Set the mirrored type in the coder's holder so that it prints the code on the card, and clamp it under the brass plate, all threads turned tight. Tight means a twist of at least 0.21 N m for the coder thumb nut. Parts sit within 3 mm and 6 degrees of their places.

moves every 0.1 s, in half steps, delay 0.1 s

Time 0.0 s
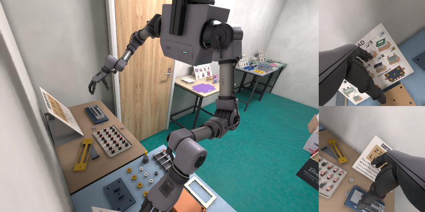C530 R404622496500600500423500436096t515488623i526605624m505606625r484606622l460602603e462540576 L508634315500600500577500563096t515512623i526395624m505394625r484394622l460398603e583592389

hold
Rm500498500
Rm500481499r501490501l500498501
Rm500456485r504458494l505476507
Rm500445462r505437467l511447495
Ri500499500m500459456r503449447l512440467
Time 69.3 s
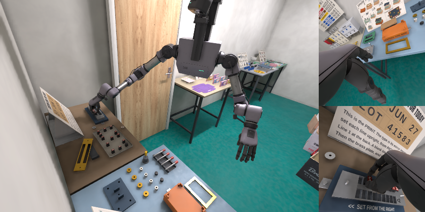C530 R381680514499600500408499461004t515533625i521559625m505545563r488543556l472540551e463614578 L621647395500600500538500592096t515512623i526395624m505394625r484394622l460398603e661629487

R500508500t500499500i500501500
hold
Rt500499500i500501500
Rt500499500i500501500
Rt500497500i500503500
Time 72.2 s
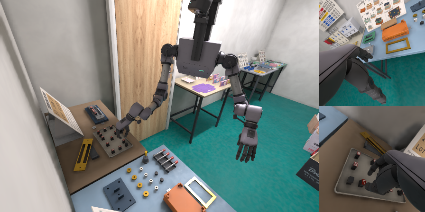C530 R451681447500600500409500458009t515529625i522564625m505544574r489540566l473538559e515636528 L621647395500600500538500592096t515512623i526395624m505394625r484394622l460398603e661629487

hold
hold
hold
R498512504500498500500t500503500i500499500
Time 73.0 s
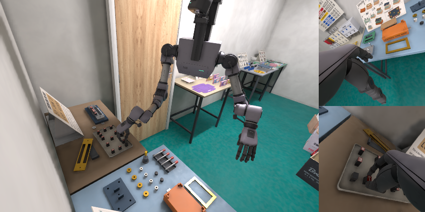C530 R452688447500600500410500456004t515533625i522561626m505544574r489540566l473538559e515637528 L621647396500600500538500592096t515512623i526395624m505394625r484394622l460398603e661629487

R500498500t501507497i499493497m500500498r500500498l500500499
R501476503t502511496i499490496m500500497r500500497l500500497
R498450504m500500497
R486432513m500500497r500500497
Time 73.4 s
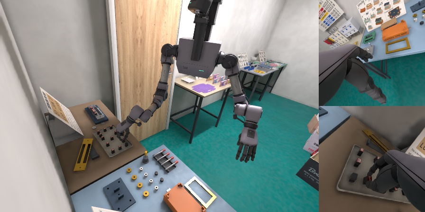C530 R452685447500600500410500457002t514534624i522560625m505544572r489540564l473538557e515637528 L621647396500600500538500592096t515512623i526395624m505394625r484394622l460398603e661629487

R469434529m500500497r500500497l500500498
R447454549m500500497l500500498
R434480562500502500500m500500497r500500497l500500498
R425494569m500500497l500501498
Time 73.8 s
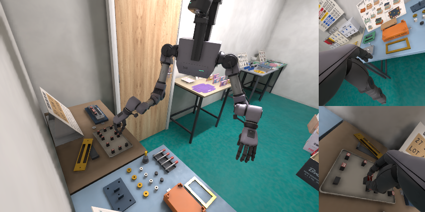C530 R444673455500600500410500457002t514534624i522560625m505544568r489540561l473538555e510637533 L621647395500600500538500592096t515512623i526395624m505394625r484394622l460398603e662629487

R424500573500502500500
R424500573500502500500m500500497r500501498l500501498
R427500570500502500500
R425500571
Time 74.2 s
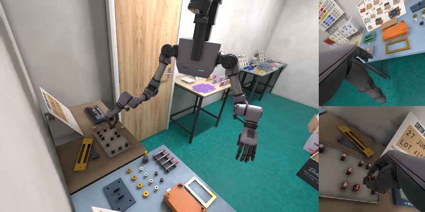C530 R430673468500600500409500458002t514534624i522560625m505544565r488540558l473539553e496637547 L621647396500600500538500592096t515512623i526395624m505394625r484394622l460398603e662629487

R424498573499502502500m500501499r500501499l500501499
R425498571499504502500
R425500571
R425500571500502500500t503510497r500501499l500501499
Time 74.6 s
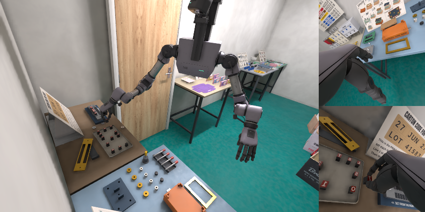C530 R412673486500600499409499460003t514534624i522560625m505545563r488542557l472540551e481631563 L621647396500600500538500592096t515512623i526395624m505394625r484394622l460398603e662629487

R426500572500502500500
R425500574500502500500
R427500570
R429506567500502500500
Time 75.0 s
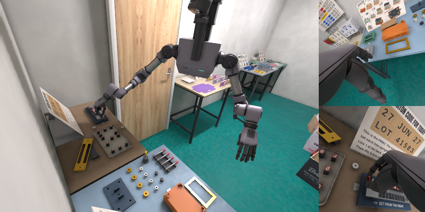C530 R396673501500600499408500461003t514534624i522560625m505545563r488543556l472541551e469620576 L621647395500600500538500592096t515512623i526395624m505394625r484394622l460398603e662629487

R438512558
R464522535
R485528515
R498522504
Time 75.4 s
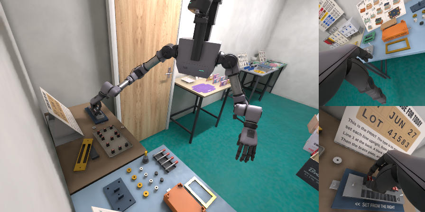C530 R385675511500600499408500461003t514534624i522560625m505545563r488543556l472541551e463613581 L621647396500600500538500592096t515512623i526395624m505394625r484394622l460398603e662629487

hold
hold
hold
R494500499499502502500
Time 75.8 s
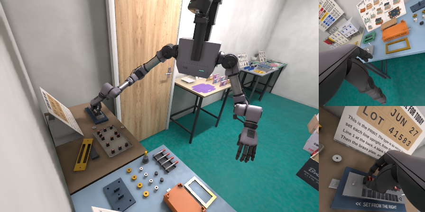C530 R385678511500600499408500461003t514534624i522560625m505545563r488543556l472541551e464614580 L621647396500600500538500592096t515512623i526395624m505394625r484394622l460398603e661629487

R488502501
R490502502499500502500
R497504501
R500508500
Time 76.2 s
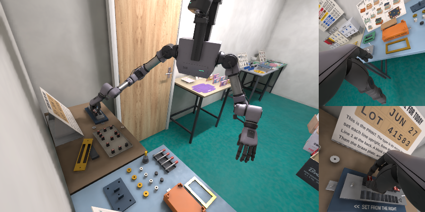C530 R383678511499600499408499462003t514534624i522560625m505545563r488543556l472541551e464614579 L621647395500600500538500592096t515512623i526395624m505394625r484394622l460398603e661629487

R500512500
R500510500
hold
hold
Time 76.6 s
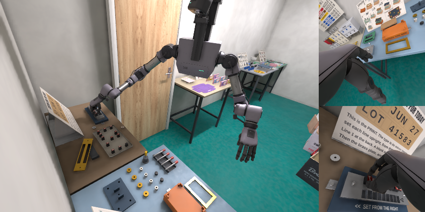C530 R383681512499600499408498462003t514534624i522560625m505545563r488543556l472541551e464615578 L621647396500600500538500592096t515512623i526395624m505394625r484394622l460398603e661629487

hold
R500504500t501505499i499495499
R500508500t500501500i500499500
R500508500t500499500i500501500
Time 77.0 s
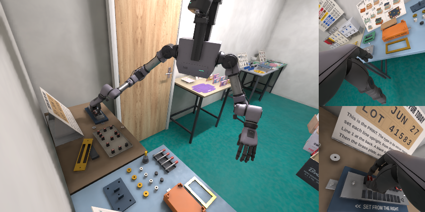C530 R383681512499600499408498462003t514534624i522560626m505545563r488543556l472541551e465616578 L621647396500600500538500592096t515512623i526395624m505394625r484394622l460398603e661629487

hold
Rt500499500i500501500
Ri500501500
Rt500497500i500503500
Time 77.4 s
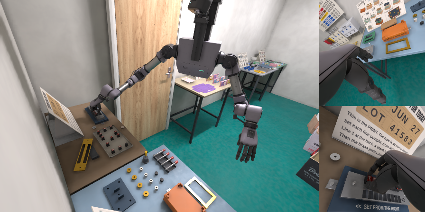C530 R383682512499600499408498462006t514532624i522562626m505545563r488543556l472541551e465616577 L621647396500600500538500592096t515512623i526395624m505394625r484394622l460398603e661629487

R502496496
R507478483i500501500m500500502r500499502l500499501
R513462466t501499500m500499506r500499505l500499504
R524470436502498501500t501499500m500500506r500497506l500499504
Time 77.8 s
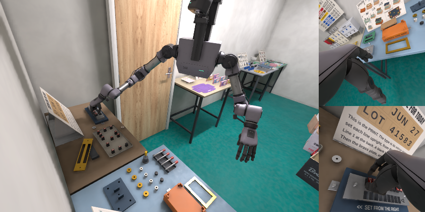C530 R384679509499600499408498462009t514530624i522564626m505545564r488542557l472540551e465616577 L621647396500600500538500592096t515512623i526395624m505394625r484394622l460398603e661629487

R536488408m500500506r500498506l500499505
R545500393501496498500m500500505r500499505l500499504
R542500393m500499504l500499504
R539500399501498498500r500500502l500499503
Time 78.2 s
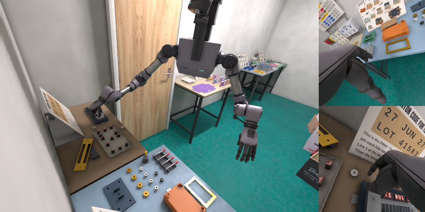C530 R392676490499600499408499460010t515529624i522563626m505544572r489540564l473539557e469622564 L621647395500600500538500592096t515512623i526395624m505394625r484394622l460398603e661629487

R541504400501498498500i500501500
R539516408500496500500m500500501r500500501
R533530420
R520540454
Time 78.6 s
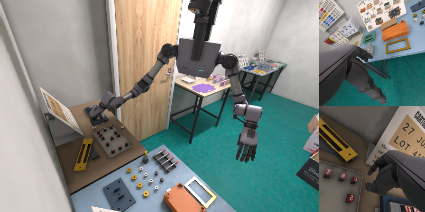C530 R399677472500600500409500458010t515529624i522564626m505543574r489540566l473538559e476627543 L621647395500600500538500592096t515512623i526395624m505394625r484394622l460398603e661629487

R507538481500500500500
R501524498
hold
hold
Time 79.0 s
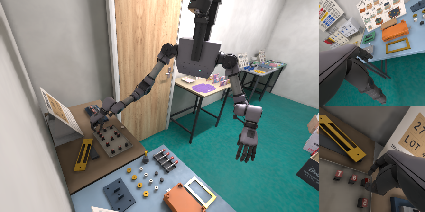C530 R402685466500600500409500458010t515529624i522564626m505543574r489540566l473538559e480627535 L621647396500600500538500592096t515512623i526395624m505394625r484394622l460398603e661629487

R499500502
hold
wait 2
R499500502
hold
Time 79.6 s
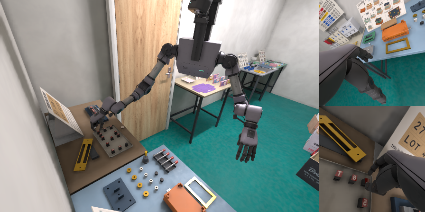C530 R402685466500600500409500458010t515529624i522564626m505543574r489540566l473538559e480627535 L621647395500600500538500592096t515512623i526395624m505394625r484394622l460398603e661629487

hold
hold
R502514501t500504500i500496500
R504524502500502500500t500505500i499495500
R505520503t500505500i499494500
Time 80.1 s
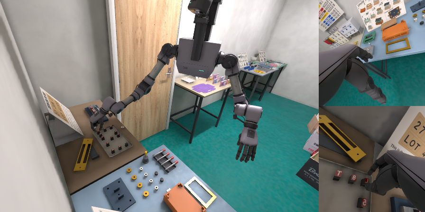C530 R401685466500600500409500458010t515529624i522564626m505543574r489540566l473538559e480627535 L621647395500600500538500592096t515512623i526395624m505394625r484394622l460398603e661629487

R502508501t500505500i499494500
Rt501503499i500496499
R500498500t501507498i499493497m500500498r500500498l500500498
R502476501t502511496i499490495m500500497r500500497
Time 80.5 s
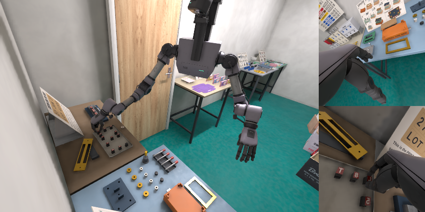C530 R402688466500600500409500459004t514533625i522559627m505543574r489540566l473538559e481627535 L621647395500600500538500592096t515512623i526395624m505394625r484394622l460398603e661629487

R498450504m500500497l500500497
R488432519t502511497i499489497m500500497r500500497
R481434537m500500497r500500497l500500498
R471454564m500500497l500500498
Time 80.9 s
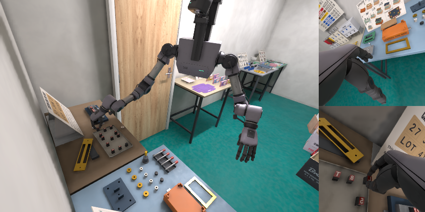C530 R402681467500600500409500459002t514534624i522559625m505543571r489540563l473538557e479627539 L621647395500600500538500592096t515512623i526395624m505394625r484394622l460398603e661629487

R463478584i499489496m500500497r500500497l500500498
R458496593500502500500
R457500595m500500497r500501497l500501498
R456500597
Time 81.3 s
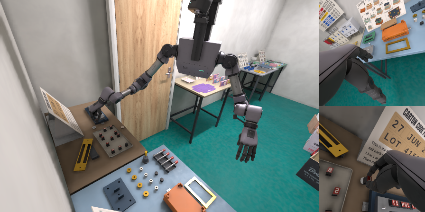C530 R394673484499600500409499459002t514534624i521559626m505543567r489540559l473538554e471625556 L621647396500600500538500592096t515512623i526395624m505394625r484394622l460398603e662629487

R456498597m500500497r500501498l500501498
R457500595500502500500
R457500595
R457500595498502499500m500501499r500502499l500501499
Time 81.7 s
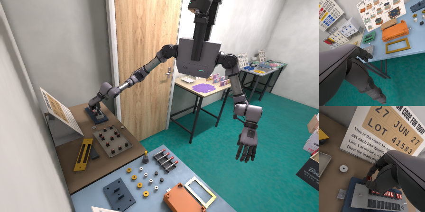C530 R385673504499600500408499460002t514534624i521559626m505543564r488541557l473539552e463615575 L621647395500600500538500592096t515512623i526395624m505394625r484394622l460398603e662629487

R457498595
R457500595500502500500
R458502593
R461506588
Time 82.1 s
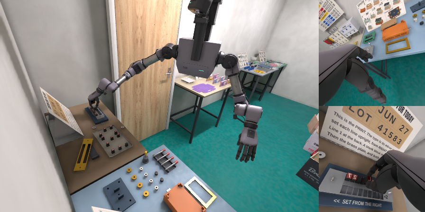C530 R376673525500600499408499461003t514534624i521559626m505544563r488543556l472540551e457602588 L621647396500600500538500592096t515512623i526395624m505394625r484394622l460398603e662629487

R466512579
R479522550
R493528519500502500500
R499520502
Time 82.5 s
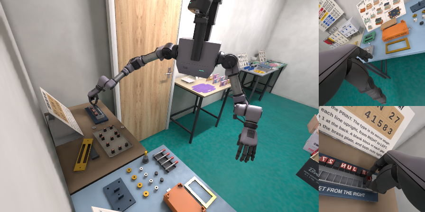C530 R369676541500600499408499461003t514534624i521559626m505544563r488543556l472540551e455596592 L621648396500600500538500592096t515512623i526395624m505394625r484394622l460398603e662629487

hold
R497500501
hold
hold
